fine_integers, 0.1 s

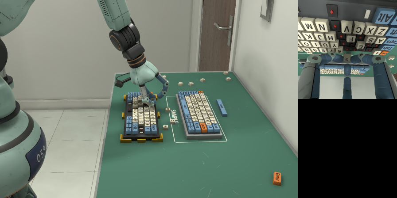R 440 248 53, 41 3 -91, 39 90 21, 17, tips 0 -19 133, 14 9 133, -12 7 131. Base. Camera 379 -752 540, 3 90 -43, 100 -4 0
44011,24796,5279,6076,26634,1759,1714,0,-1922,13285,1392,872,13272,-1219,703,13147,0,0,0

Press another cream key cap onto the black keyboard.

43611,24810,4979,6076,26634,1759,1457,0,-1771,13216,1202,679,13120,-1210,695,13153,9,-1,0
